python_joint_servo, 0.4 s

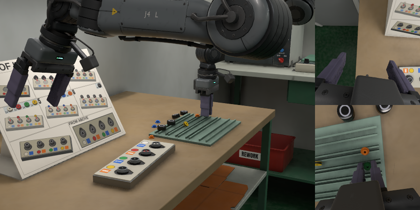R joints -21 32 10 86 -60 -51 54, 258 -448 35, 1 0 -100, 0 -100 0, 17. L joints -34 13 0 133 0 -74 0, 326 295 228, 42 11 -90, -12 -98 -18, 94. Torso joints 691. Base. Camera -308 916 430, 47 -85 -24, -87 -49 0
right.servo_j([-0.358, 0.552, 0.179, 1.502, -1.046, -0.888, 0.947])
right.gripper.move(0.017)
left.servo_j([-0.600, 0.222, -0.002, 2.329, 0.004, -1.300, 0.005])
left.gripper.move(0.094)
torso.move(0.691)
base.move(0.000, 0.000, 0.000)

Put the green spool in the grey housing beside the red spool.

right.servo_j([-0.381, 0.497, 0.198, 1.686, -1.220, -1.000, 1.150])
right.gripper.move(0.000)
left.servo_j([-0.600, 0.219, 0.002, 2.329, 0.001, -1.300, 0.003])
